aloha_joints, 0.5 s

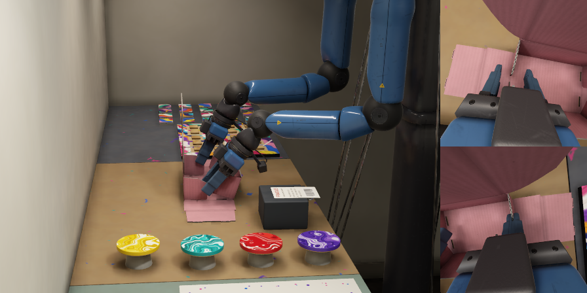R joints -16 -6 97 -8 -65 18, 490 -131 53, 47 -1 -88, -2 -100 0, 2. L joints -28 -8 92 -21 -50 34, 489 69 44, 64 -3 -77, -4 -100 0, 50. Torso joints 831. Base. Camera 652 1876 717, -10 -95 -30, -99 11 0
[-0.485, -0.131, 1.612, -0.369, -0.870, 0.596, 0.53, -0.271, -0.099, 1.692, -0.145, -1.130, 0.322, 0.02, 0.831, 0.000, 0.000, 0.000]

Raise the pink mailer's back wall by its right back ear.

[-0.467, -0.084, 1.499, -0.380, -0.804, 0.608, 0.32, -0.265, -0.087, 1.665, -0.140, -1.129, 0.318, 0.03, 0.830, 0.000, 0.000, 0.000]
